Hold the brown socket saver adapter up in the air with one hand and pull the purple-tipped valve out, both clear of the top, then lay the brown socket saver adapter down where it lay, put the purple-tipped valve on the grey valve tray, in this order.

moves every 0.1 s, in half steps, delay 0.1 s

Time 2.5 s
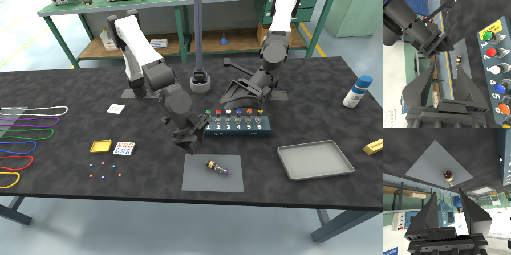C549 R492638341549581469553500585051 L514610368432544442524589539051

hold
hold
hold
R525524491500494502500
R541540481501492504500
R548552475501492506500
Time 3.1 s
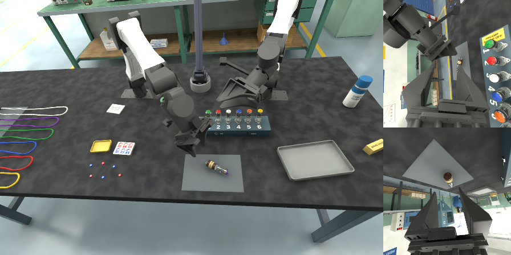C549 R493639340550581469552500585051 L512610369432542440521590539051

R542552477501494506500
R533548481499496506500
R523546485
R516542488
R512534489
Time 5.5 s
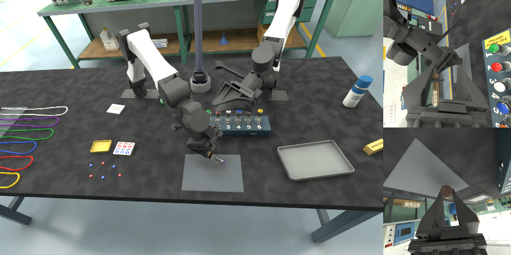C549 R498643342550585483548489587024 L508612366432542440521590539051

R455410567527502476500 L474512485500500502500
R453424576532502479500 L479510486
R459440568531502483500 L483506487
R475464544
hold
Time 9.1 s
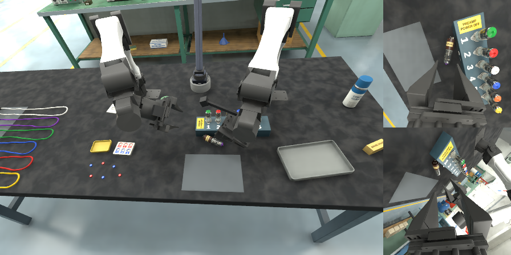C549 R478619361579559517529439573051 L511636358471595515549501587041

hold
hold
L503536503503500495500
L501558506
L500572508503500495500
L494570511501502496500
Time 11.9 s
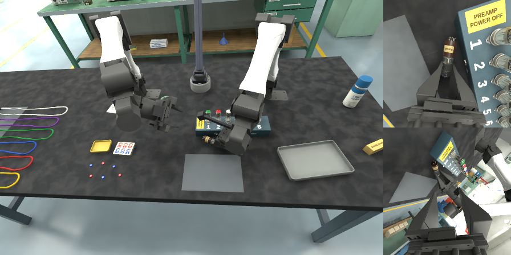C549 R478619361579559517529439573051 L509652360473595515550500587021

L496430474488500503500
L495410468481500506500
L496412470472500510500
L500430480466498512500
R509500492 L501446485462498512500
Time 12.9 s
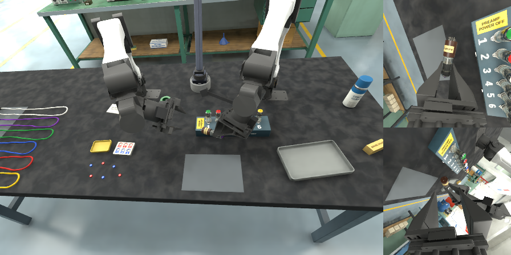C549 R483618358579558517529438573051 L508630353461589476545541579021

R539498479502502498500 L497468495468498513500
R528498486 L497476497477498509500
L496484499
R510504492 L498490500492500502500
hold
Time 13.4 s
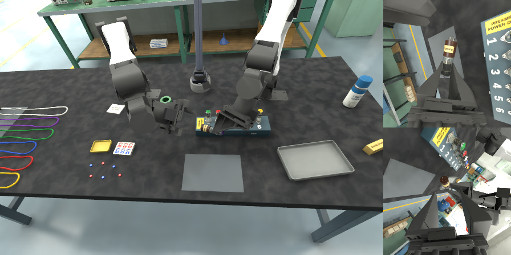C549 R488617355580557517529438572051 L508625352456581461542557571021

hold
hold
R528524498
R549546498502498502500
R556558504
R547558508
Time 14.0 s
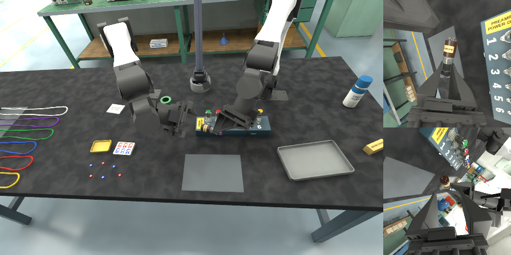C549 R494621355580557517528438573051 L508625352456581461542557571021

R533546509
R524540507
R513532505
hold
hold
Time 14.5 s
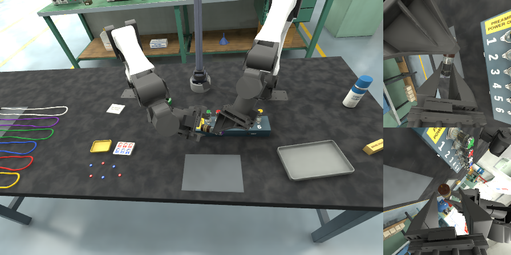C549 R500625356581557518528438573051 L508625352456581461542557571021

hold
R497520497503500505493
R494518491503502505460
R496514493503500503460
R499508494500500502473
hold
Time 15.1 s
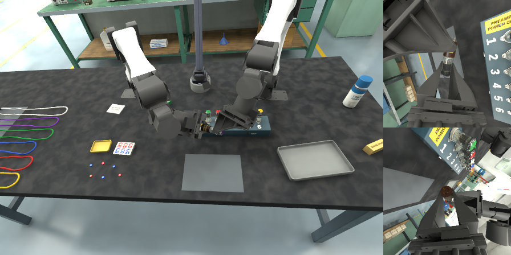C549 R500627356580558518529437572022 L508625352457581461542557571021

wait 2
R481516506508502510500 L518494480490490494500
R465526518518506519500 L541498461485480487500
R449532529528508525500 L558498449481474479500
R435536539533508530500 L578500434478466474500
R425540549540510534500 L592500423475460471500
R416542557545512539500 L607500416474454465500
R410542565552512542500 L617500409471450461500
R405544570554512543500 L625498406471448459500
R405542572554512543500 L625498406471448459500
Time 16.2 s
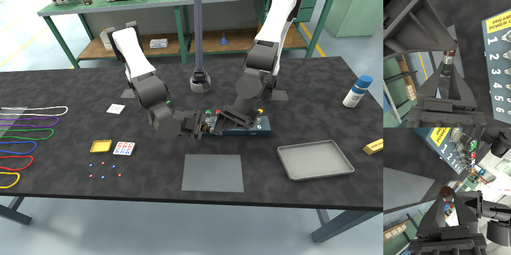C549 R498628356578560518532437571022 L510625350460581457541557571021

hold
hold
hold
R498518500500498508500 L526480488496496501500
R505524487490498510500 L547484490505494505500
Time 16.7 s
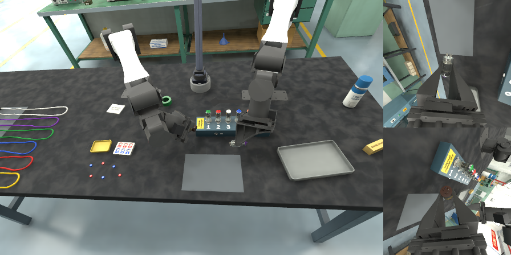C549 R487632364569567528545430556022 L525628340485582445535556575021

R514528468476498513500 L574492492516494509500
R523528456467496515500 L592496492525492511500
R530528449460496515500 L601502493531492512500
R533528446458496513500 L600512497535494511500
R532528442458496513500 L601518503537494512500
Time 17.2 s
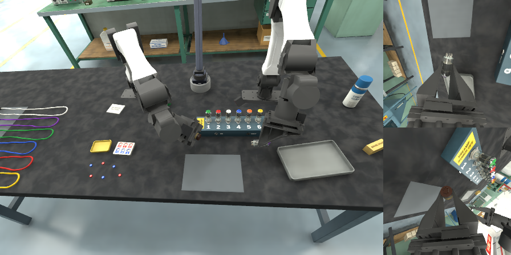C549 R492637355561579510550452573022 L546628339482590461526542587021

R530526442458496515500 L605516504537494512500
R529526445460496515500 L606512500537492512500
R530526442458496515500 L605512496536494513500
R534530439456494514500 L608516497536494513500
R533536444458494513500 L606522500534494513500
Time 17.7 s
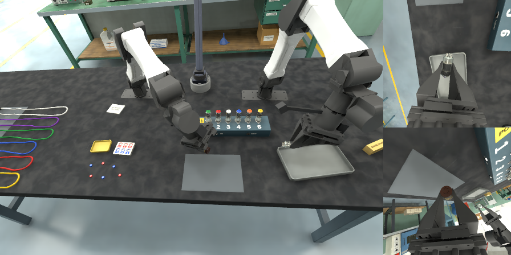C549 R498641343553584487551481584022 L569632339476596485519519596021

R524554460470494513500 L588526501527494511500
R511570477482496512500 L566528500520496508500
R504574491 L543526499511498506500
R500564500499498506500 L528522498507500503500
R500548502 L516514501
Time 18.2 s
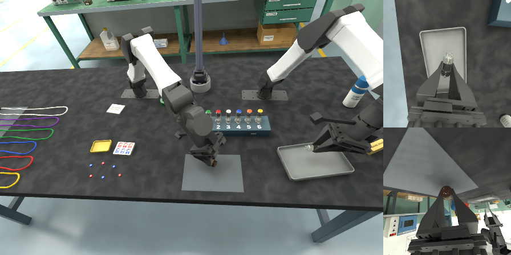C549 R502651335548583472550500587022 L585637339471596500514504599021

R498536502 L510508500
hold
hold
hold
R500520502500498502510
R500512500500498502524
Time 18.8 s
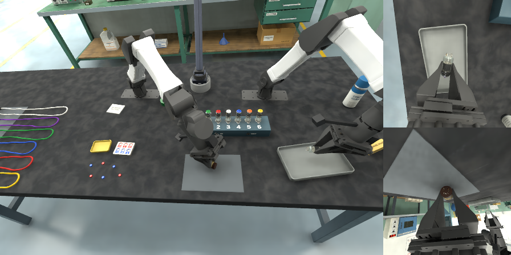C549 R502653335548583472550500587026 L586638339470596501515504599021

R500510502
R500508502 L506508501
R497496503 L511528502508498498500
R495478505 L517550502512494497500
R488446513 L516564501512492497500
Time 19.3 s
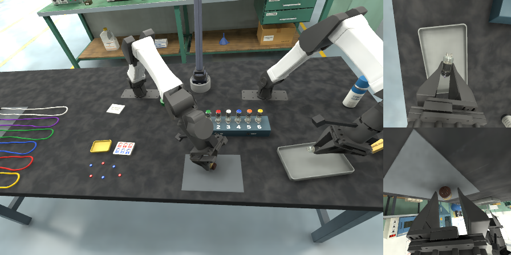C549 R501653336547584473550500587046 L587641339471596503514501599021

R483412516 L515564501
R476384522 L507556503506496499500
R471376525 L505548505
R472396520 L505538505
R475428516 L503532503
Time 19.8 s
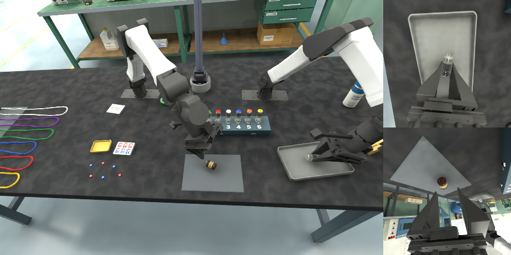C549 R496637341546585474549500587046 L589651338472596505512498599021

R484464510
R490484508
hold
hold
R495490503500500498500 L502514502502498500511
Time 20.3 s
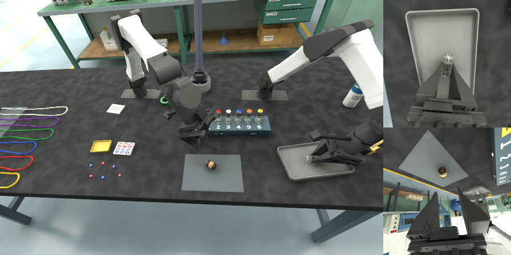C549 R494632342547584473550501587046 L589652338472596505511498599021

L502508502502498500526
L502508502
hold
hold
L502506500
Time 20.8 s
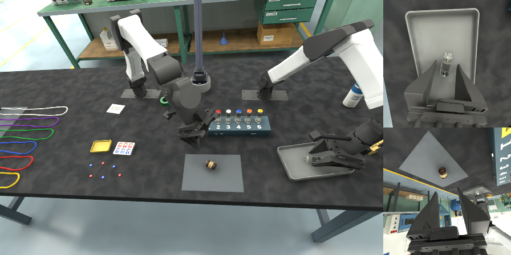C549 R494632343547584473550501587046 L589652338472596505512498599047

L504492501
L509474502
L513446505498500498500
L521422512491500496500
L530404526484500493500
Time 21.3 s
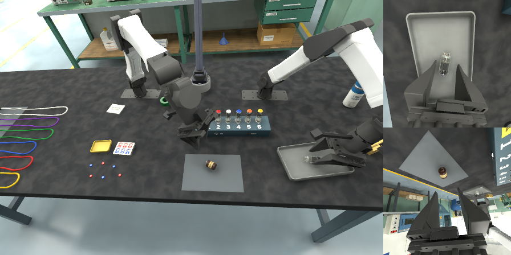C549 R494632343547584473550501587046 L589649339471595506511497599047

L534402536482500492500
L532418536482500492500
L521442532489500494500
L509470525
hold
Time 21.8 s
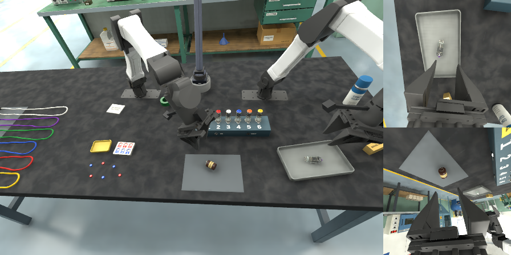C549 R494632343547584473550501587046 L596630345476597494511509599047

hold
hold
hold
hold
hold
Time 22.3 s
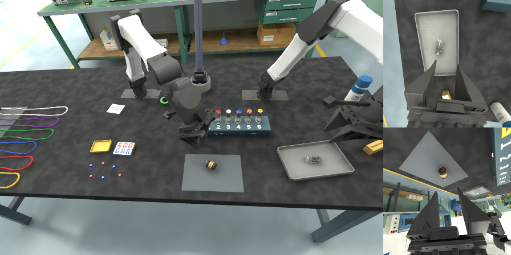C549 R494632343547584473550501587046 L596630346476597495511508599047

hold
hold
hold
hold
hold
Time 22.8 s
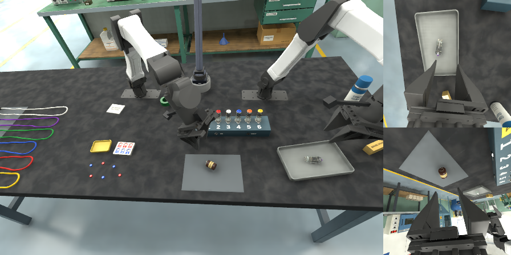C549 R494632343547584473550501587046 L596630346476597495511508599047

done
